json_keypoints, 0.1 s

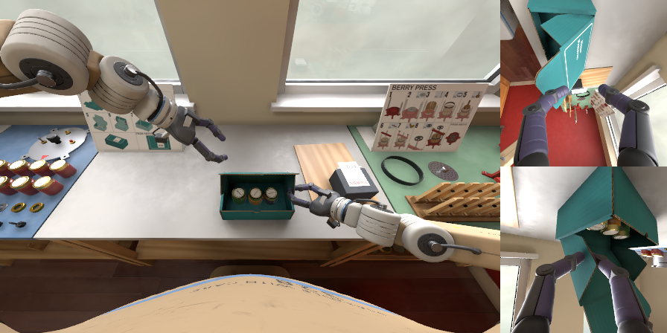R 371 -142 929, 66 53 -53, -62 78 0, 0, tips 0 -6 145, 0 9 147. L 412 76 1085, 20 -59 -78, 98 15 14, 46, tips 0 31 146, 0 -31 147. Base. Head 0 52. Camera 93 0 1403, 62 0 -79, 0 -100 0
{"right": {"points": [291.4, -205.7, 992.0, 377.1, -149.8, 928.6, 364.6, -134.2, 928.7], "thumb": [0.0, -6.3, 144.6], "index": [0.0, 9.1, 147.2]}, "left": {"points": [388.0, 146.5, 1179.1, 444.7, 80.9, 1089.8, 380.0, 71.1, 1080.4], "thumb": [0.0, 31.4, 146.1], "index": [0.0, -31.4, 146.9]}, "base": [0.0, 0.0, 0.000], "head": [0.001, 0.901]}

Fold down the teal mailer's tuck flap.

{"right": {"points": [292.0, -205.6, 990.3, 377.1, -149.1, 926.4, 364.4, -133.6, 926.4], "thumb": [0.0, 1.4, 141.6], "index": [0.0, -12.9, 134.2]}, "left": {"points": [387.2, 84.1, 1181.3, 437.1, 18.5, 1087.9, 371.0, 15.6, 1078.5], "thumb": [0.0, 31.4, 145.8], "index": [0.0, -32.0, 146.4]}, "base": [0.0, -0.1, 0.000], "head": [0.004, 0.899]}
